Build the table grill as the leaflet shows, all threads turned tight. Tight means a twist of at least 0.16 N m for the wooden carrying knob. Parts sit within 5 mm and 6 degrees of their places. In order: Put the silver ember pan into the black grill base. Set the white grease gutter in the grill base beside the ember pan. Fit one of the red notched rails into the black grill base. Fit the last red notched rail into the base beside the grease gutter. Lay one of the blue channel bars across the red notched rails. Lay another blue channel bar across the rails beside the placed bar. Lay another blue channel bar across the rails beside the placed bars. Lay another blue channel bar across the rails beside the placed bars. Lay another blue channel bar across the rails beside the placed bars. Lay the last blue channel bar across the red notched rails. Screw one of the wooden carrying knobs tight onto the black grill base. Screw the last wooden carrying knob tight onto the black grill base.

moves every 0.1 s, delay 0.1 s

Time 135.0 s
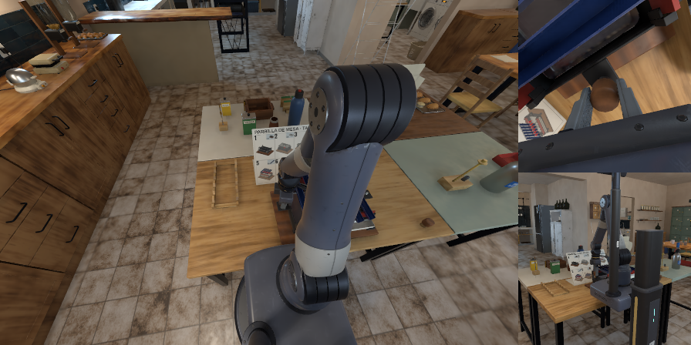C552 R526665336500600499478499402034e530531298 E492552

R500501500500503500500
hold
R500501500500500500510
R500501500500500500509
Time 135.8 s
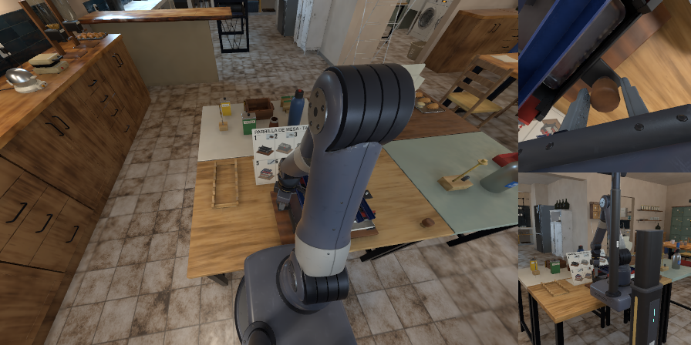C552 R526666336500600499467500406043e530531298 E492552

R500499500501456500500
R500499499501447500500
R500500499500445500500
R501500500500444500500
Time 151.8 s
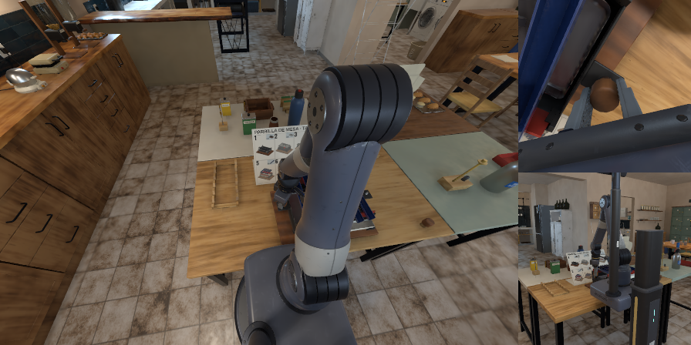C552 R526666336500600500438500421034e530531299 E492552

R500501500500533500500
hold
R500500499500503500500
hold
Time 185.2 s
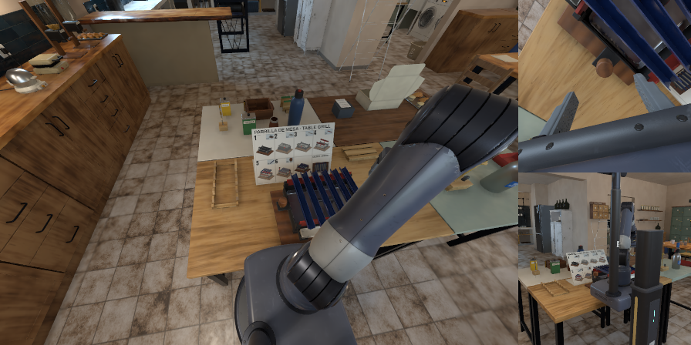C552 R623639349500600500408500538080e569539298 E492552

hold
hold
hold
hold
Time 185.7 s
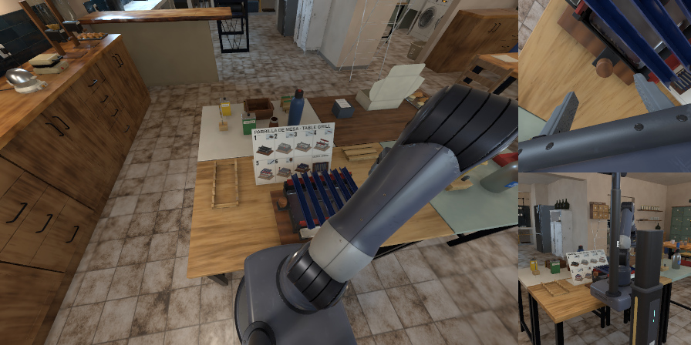C552 R623639349500600500408500538080e569539298 E492552

done
